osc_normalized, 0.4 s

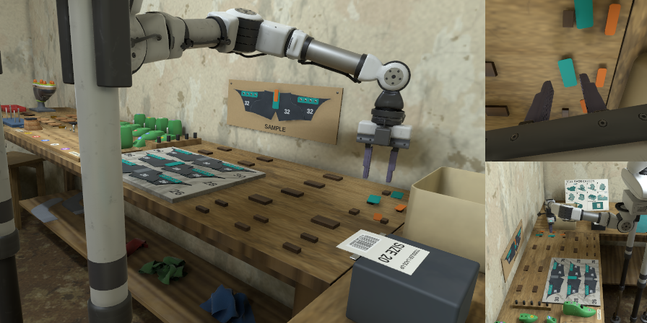R 693 -372 68, 0 0 -100, 10 -99 0, 40. Base. Camera -149 -526 280, 82 52 -24, 54 -84 6

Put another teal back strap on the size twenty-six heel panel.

[0.004, -0.018, -0.100, 0.006, 0.005, 0.002, 0.28, 0.000, 0.000, 0.000]
